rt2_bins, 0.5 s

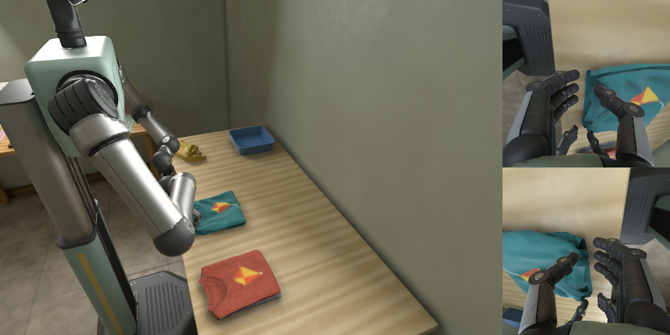R 263 -76 45, 20 7 -98, -98 1 -20, 22, tips 0 -21 145, 23 19 146, 0 20 147, -23 19 147. L 259 69 45, 21 -6 -98, 98 2 21, 22, tips 0 21 145, 23 -19 146, 0 -19 147, -23 -19 147. Base. Camera 211 -926 897, 28 77 -57, 94 -34 0

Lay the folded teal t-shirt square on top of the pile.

0 109 128 128 127 150 129 209 128 128 128 128 128 128 128 128 128 128 128 128 108 127 129 127 150 126 209 128 128 128 128 128 128 128 128 128 128 127 128 128 128 128
